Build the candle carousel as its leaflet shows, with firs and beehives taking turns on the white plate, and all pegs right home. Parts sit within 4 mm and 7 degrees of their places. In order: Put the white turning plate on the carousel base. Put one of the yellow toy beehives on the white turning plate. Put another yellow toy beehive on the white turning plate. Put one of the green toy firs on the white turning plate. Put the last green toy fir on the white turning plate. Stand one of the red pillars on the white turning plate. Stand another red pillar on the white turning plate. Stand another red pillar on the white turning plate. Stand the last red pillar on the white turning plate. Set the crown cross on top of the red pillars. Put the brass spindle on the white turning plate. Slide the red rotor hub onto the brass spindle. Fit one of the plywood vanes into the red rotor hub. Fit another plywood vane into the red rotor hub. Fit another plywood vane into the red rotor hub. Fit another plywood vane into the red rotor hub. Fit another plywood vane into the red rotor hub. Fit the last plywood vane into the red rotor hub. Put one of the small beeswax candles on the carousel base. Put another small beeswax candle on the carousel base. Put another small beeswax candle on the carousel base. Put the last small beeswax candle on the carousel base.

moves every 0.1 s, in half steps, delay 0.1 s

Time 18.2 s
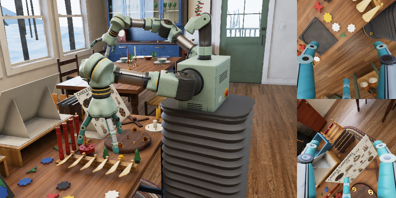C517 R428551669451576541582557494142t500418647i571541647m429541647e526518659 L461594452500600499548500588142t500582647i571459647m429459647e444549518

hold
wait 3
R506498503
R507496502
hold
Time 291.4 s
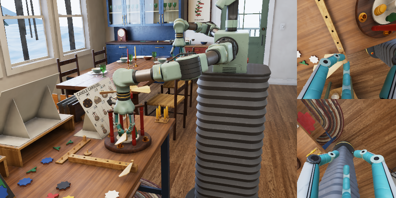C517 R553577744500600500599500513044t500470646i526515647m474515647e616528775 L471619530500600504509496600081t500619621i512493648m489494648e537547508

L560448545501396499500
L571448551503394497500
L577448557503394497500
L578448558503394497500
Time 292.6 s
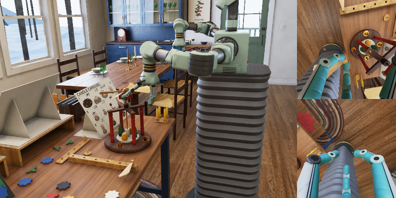C517 R553577744500600500599500513044t500470646i526515647m474515647e615528775 L497595556495600502400495491081t500619621i512493648m489494648e548542502

L490450562501394499500
L478448563503394500500
L466448563503394500500
L455448563501394501500
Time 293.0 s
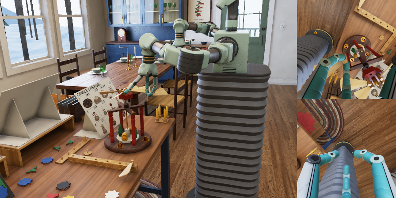C517 R553577744500600500599500513044t500470646i526515647m474515647e615528775 L495588566494600500422496438081t500619621i512493648m489494648e539541507

L446448563500394500500e418478573
L437448564501394501500e419472581
L430448562501394501500e422470586
L428448561501394501500e428478586
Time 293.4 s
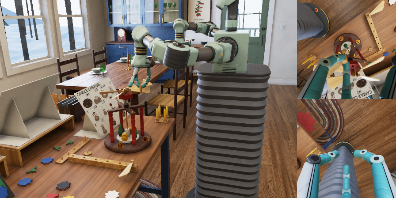C517 R553577744500600500599500513044t500470646i526515647m474515647e615528775 L486580576495600497470495405081t500619621i512493648m489494648e526538518

L430452559500394503500e433472589
L437458553500394503500e443468585
L445470547499398501500e455466577
L450486540499410501500e463480566
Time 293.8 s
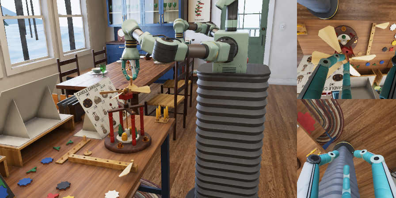C517 R553577744500600500599500513044t500470646i526515647m474515647e616528775 L474573585497600494528495404081t500619621i512493648m489494648e516533531

L454502539500426503500e463492566
L458530532500452503500
L468554525
L483560514
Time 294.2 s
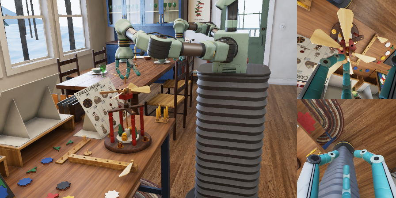C517 R553577744500600500599500513044t500470646i526515647m474515647e616528775 L467574591499600492563495422081t500619621i512493648m489494648e511531541

L493550507
L500532500
hold
hold
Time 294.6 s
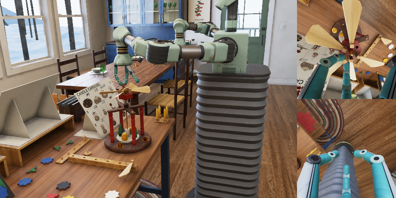C517 R553577744500600500599500513044t500470646i526515647m474515647e616528775 L465582593499600492564495424081t500619621i512493648m489494648e509536543

hold
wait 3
L501498499
L501498496
hold
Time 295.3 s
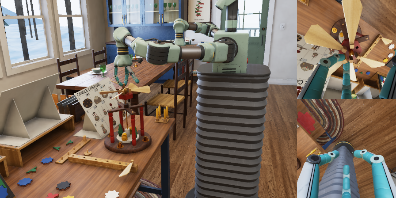C517 R553577744500600500599500513044t500470646i526515647m474515647e616528775 L465582593499600493564495423081t500619621i512493648m489494648e509537543

hold
hold
hold
L500500500501500499500
L496502499503500494500
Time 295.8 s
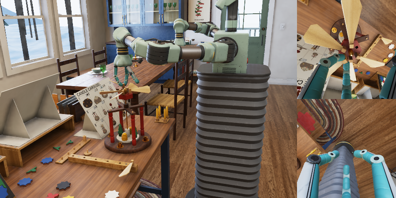C517 R553577744500600500599500513044t500470646i526515647m474515647e616528775 L465582593499600493564495423081t500619621i512493648m489494648e509537543

L492504497504502490500
L490506496504502490500
L493508496504502493500
L497510497
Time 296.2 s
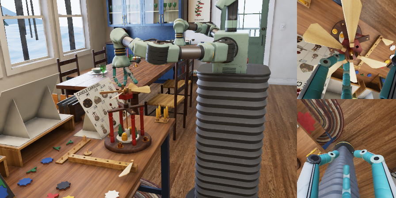C517 R553577744500600500599500513044t500470646i526515647m474515647e616528775 L463584592503600495563494423081t500619621i512493648m489494648e509537544

L501510499
hold
L504504499
L503504500
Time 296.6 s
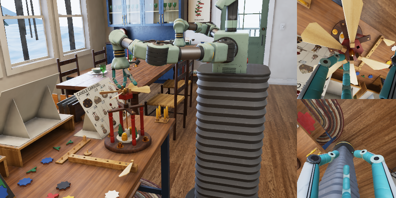C517 R553577744500600500599500513044t500470646i526515647m474515647e616528775 L463585592504600495563494423081t500619621i512493648m489494648e508538544

L501508499
L501510499
L501512499
L503512497
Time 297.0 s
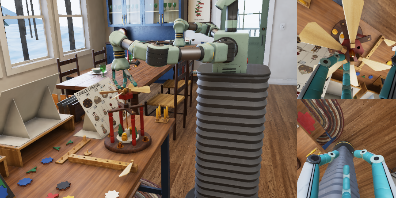C517 R553577744500600500599500513044t500470646i526515647m474515647e616528775 L463587592504600495563494423081t500619621i512493648m489494648e508539544

L503514497
L504512499
L503508500
hold
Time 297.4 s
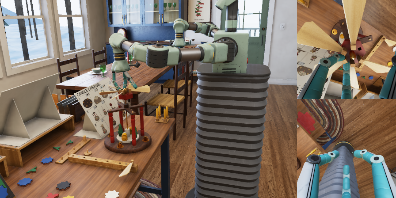C517 R553577744500600500599500513044t500470646i526515647m474515647e616528775 L463589592504600496563494423081t500619621i512493648m489494648e508541544

L501498499
hold
hold
L503498497
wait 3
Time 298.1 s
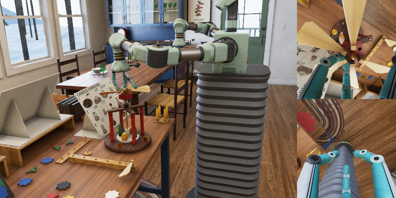C517 R553577744500600500599500513044t500470646i526515647m474515647e616528775 L463589592504600495563494423081t500619621i512493648m489494648e508541544

Li504497500m496497500
hold
Li504497500m496497500
Li505498500m495498500
Li505498500m495498500
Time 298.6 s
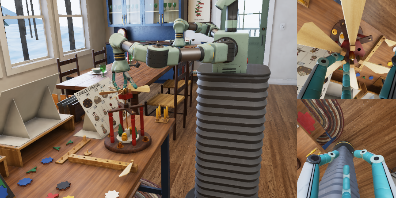C517 R553577744500600500599500513044t500470646i526515647m474515647e616528775 L463589592504600495563494423086t500619621i515491648m485491648e508541544

Li504498499m496498499
Li502499499
Lm499499499
hold
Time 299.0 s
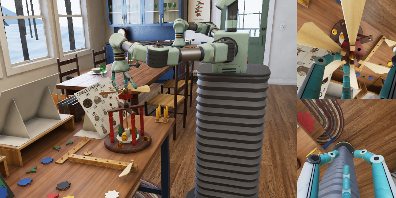C517 R553577744500600500599500513044t500470646i526515647m474515647e616528775 L463589592504600495563494423093t500619621i520489647m481489647e508541544

hold
L503490500
L503482500
L503472500
L503464497
L506456486500504500500
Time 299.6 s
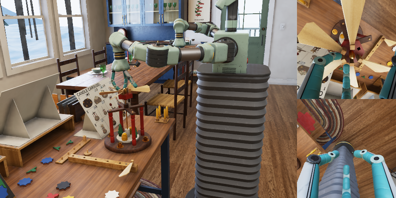C517 R553577744500600500599500513044t500470646i526515647m474515647e616528775 L463587592504600496563494423093t500619621i520489647m481489647e508540544

L506452475500510500500
L509462466500536500500
L509478463500564500500
L512494455500588500500
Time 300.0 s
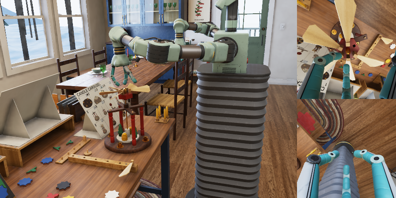C517 R553577744500600500599500513044t500470646i526515647m474515647e616528775 L463581590504600495559494419093t500619621i520489647m481489647e510535542

L512500446500600500500
L515504438500604500500
L517504434500604500500
L517506431499604501500
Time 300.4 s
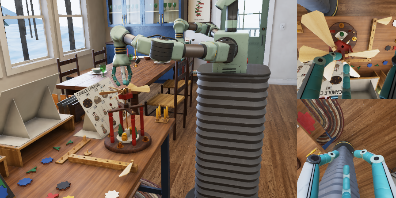C517 R553577744500600500599500513044t500470646i526515647m474515647e616528775 L465580582501600494512494401093t500619621i520489647m481489647e513533535

L515504432500604500500
L515506432500606500500
L515504432500606500500
L515506432500606500500
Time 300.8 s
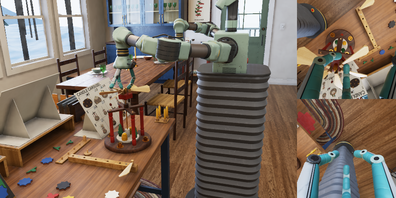C517 R553577744500600500599500513044t500470646i526515647m474515647e616528775 L467582571498600495455494411093t500619621i520489647m481489647e520532527

L515504432500604500500
L515506432500604500500
L515504432500604500500
L515506432500604500500
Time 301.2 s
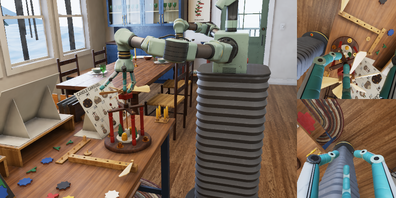C517 R553577744500600500599500513044t500470646i526515647m474515647e616528775 L469583560496600497413495450093t500619621i520489647m481489647e527532519

L515506432499604501500
L515506432499606501500
L515506432499606501500
L515504432500606500500
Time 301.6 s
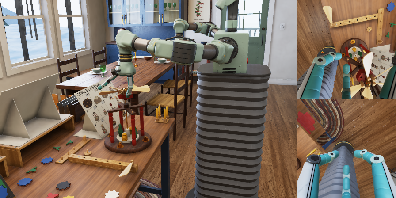C517 R553577744500600500599500513044t500470646i526515647m474515647e616528775 L471584550495600500400495506093t500619621i520489647m481489647e533533512

L515504432500604500500
L515506435500604500500
L515506438499604501500
L514510442497606500500
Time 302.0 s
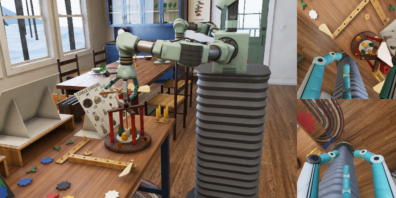C517 R553577744500600500599500513044t500470646i526515647m474515647e615528775 L472585539496600503420495560093t500619621i520489647m481489647e539534508

L514512445497606500500
L512514449499606499500
L511518454500606500500
L511520459500606500500
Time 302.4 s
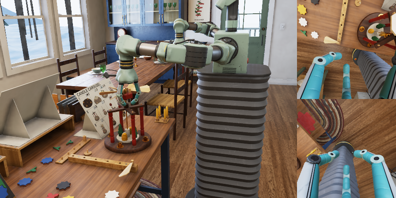C517 R553577744500600500599500513044t500470646i526515647m474515647e615528775 L474588530498600504466496594093t500619621i520489647m481489647e542536505

L511526462499600501500
L512550455499578501500
L514576451499552501500
L514608456
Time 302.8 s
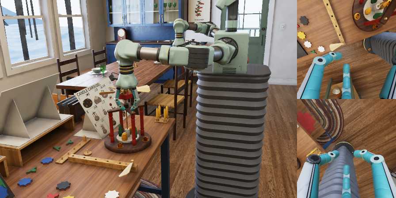C517 R553577744500600500599500513044t500470646i526515647m474515647e615528775 L475592523501600505520495598093t500619621i520489647m481489647e544537504

L510628470500512500500
L509640486e489524508
L506642497e479524512
L506638506e471522516
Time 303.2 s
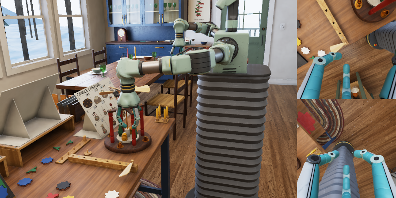C517 R553577744500600500599500513044t500470646i526515647m474515647e615528775 L477612517502600505532495595093t500619621i520489647m481489647e545542503

L504632507
L504618507
L504600504
L504576504
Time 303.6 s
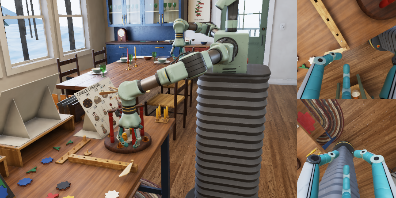C517 R553577744500600500599500513044t500470646i526515647m474515647e615528775 L477634518502600504532495595093t500619621i520489647m481489647e540546506

L503554503
L504530501
hold
hold
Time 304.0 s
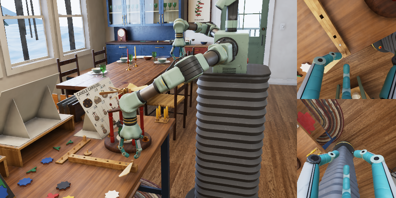C517 R553577744500600500599500513044t500470646i526515647m474515647e615528775 L478645518502600505532495595093t500619621i520489647m481489647e537549509

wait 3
L501496501
L503496503
hold
L503496503
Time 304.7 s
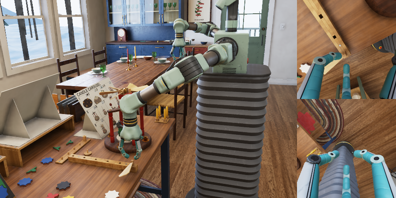C517 R553577744500600500599500513044t500470646i526515647m474515647e615528775 L478645518502600505532495595093t500619621i520489647m481489647e537550509

hold
L501496501
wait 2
L501512501
L501526501
L501534501
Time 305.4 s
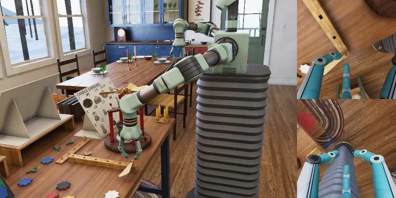C517 R553577744500600500599500513044t500470646i526515647m474515647e615528775 L478646519502600505532495595093t500619621i520489647m481489647e537550509

L501532501
L501520501499500501500
L503510503
hold
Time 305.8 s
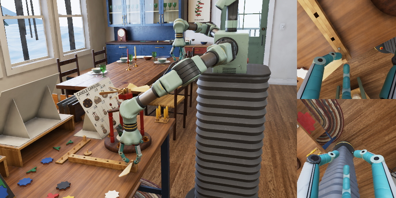C517 R553577744500600500599500513044t500470646i526515647m474515647e615528775 L477651519502600504532495595093t500619621i520489647m481489647e535552511

hold
hold
Li496502501m504503501
hold
Li496502501m504503501
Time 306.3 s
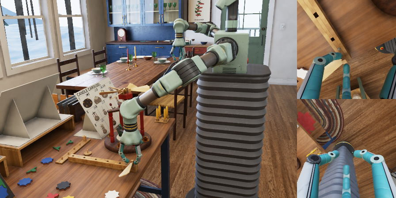C517 R553577744500600500599500513044t500470646i526515647m474515647e615528775 L477652519501600504532496595093t500619621i519489647m481489647e535552511

Li495503500m505503500
Li494503499m506503499
Li493504498m507503498
Lm505503498
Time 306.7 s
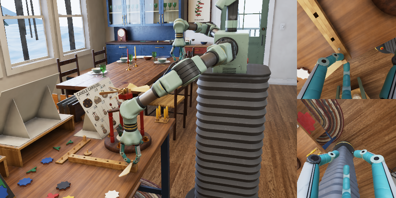C517 R553577744500600500599500513044t500470646i526515647m474515647e615528775 L477652519501600504532496595084t500619621i514492648m487493648e535552511

Li493504498m508504498
Li492503497m508503497
Li491502497m509502497
Li489502495m512502495
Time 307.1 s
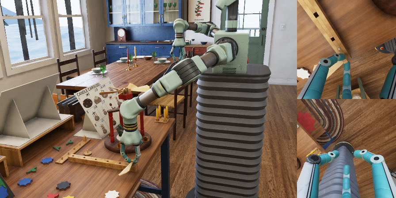C517 R553577744500600500599500513044t500470646i526515647m474515647e615528775 L477652519501600504532496595081t500619621i512495648m488495648e535552511

Li488501495m512501495
Li487500495m513500495
hold
L503492500
L503482500
L503470500
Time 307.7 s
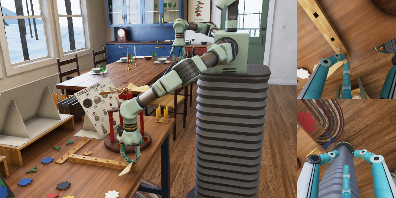C517 R553577744500600500599500513044t500470646i526515647m474515647e615528775 L477652519501600504532496595081t500619621i512494648m489494648e535552511

L501458501
L501442501
L501422501
L504398501
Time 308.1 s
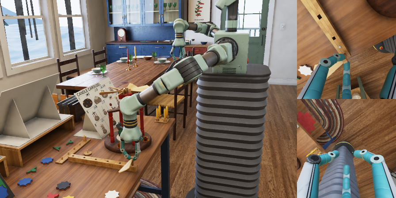C517 R553577744500600500599500513044t500470646i526515647m474515647e615528775 L477646519501600504532496595081t500619621i512494648m489494648e537550509

L503374503
L504360510
L500352523
L498356541499492499500
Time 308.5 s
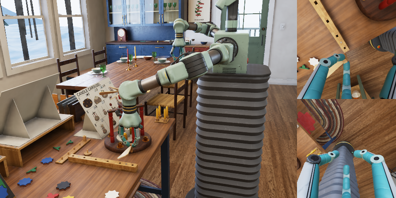C517 R553577744500600500599500513044t500470646i526515647m474515647e615528775 L477629519501600504532496595081t500619621i512494648m489494648e542545505

L495364561499478499500e491462508
L493376585499462499500
L490390604499448499500
L488404617500440500500
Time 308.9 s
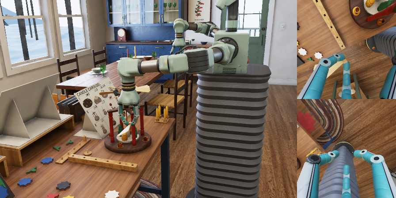C517 R553577744500600500599500513044t500470646i526515647m474515647e615528775 L476607527501600504523496597081t500619621i512494648m489494648e543539504

L488416626500438500500
L488422631500438500500
L486426633501440499500
L486428633501440499500
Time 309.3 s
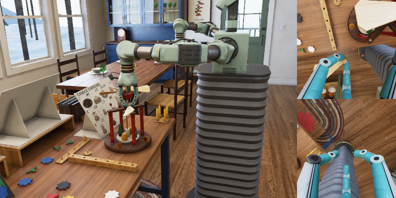C517 R553577744500600500599500513044t500470646i526515647m474515647e615528775 L474593547499600503490497599081t500619621i512494648m489494648e536534510

L486428633501442499500
L488430631499440499500
L488436623499436499500
L489458607500444500500
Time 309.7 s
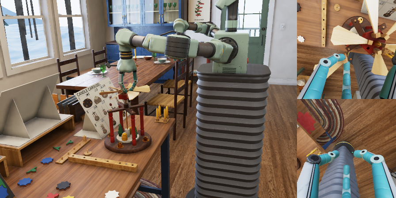C517 R553577744500600500599500513044t500470646i526515647m474515647e615528775 L471582568499600503458497591081t500619621i512494648m489494648e526528520

L493488588501460499500e455484563
L496518562
L499534534
L501532513
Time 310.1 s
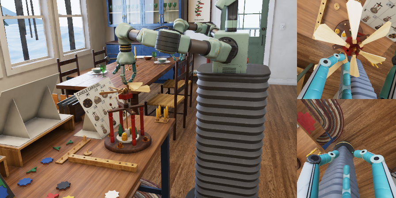C517 R553577744500600500599500513044t500470646i526515647m474515647e616528775 L470578584499600502437498577081t500619621i512494648m489494648e518524531

hold
L501508499
hold
hold
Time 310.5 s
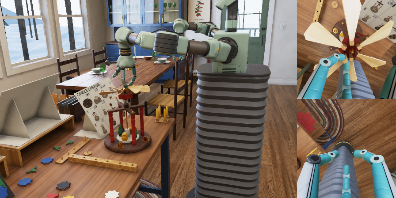C517 R553577744500600500599500513044t500470646i526515647m474515647e616528775 L469582585499600502436498577081t500619621i512494648m489494648e517526531

hold
hold
L503498500499498501500
L501498499497500500500
L500502500492502497500
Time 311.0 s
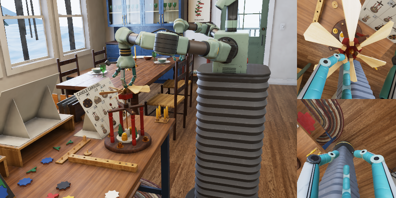C517 R553577744500600500599500513044t500470646i526515647m474515647e616528775 L469582585499600502436498577081t500619621i512494648m489494648e517526531

L500504500490504496500
L500510500
L500510500
L501510499
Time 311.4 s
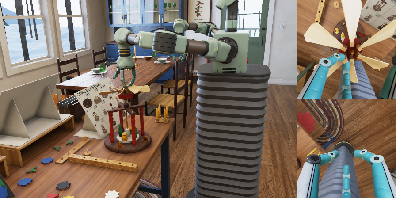C517 R553577744500600500599500513044t500470646i526515647m474515647e616528775 L469584586501600497437503578081t500619621i512494648m489494648e516525534

L503506497
L503504497
L504506496501498501500
L504508496503498503500
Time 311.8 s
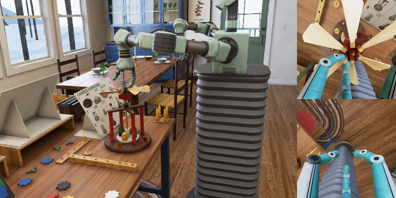C517 R553577744500600500599500513044t500470646i526515647m474515647e616528775 L469585585501600497437503578081t500619621i512494648m489494648e516526534

L506510494504496504500
L506512494
L506512492506496503500
L504512493
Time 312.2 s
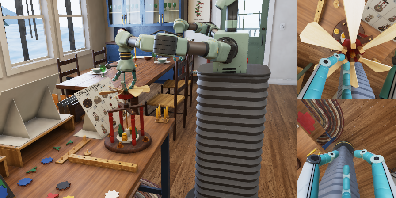C517 R553577744500600500599500513044t500470646i526515647m474515647e616528775 L469587585499600499436500577081t500619621i512494648m489494648e516528532

L504512493504498501500
L504508496
L503504497501500501500
hold
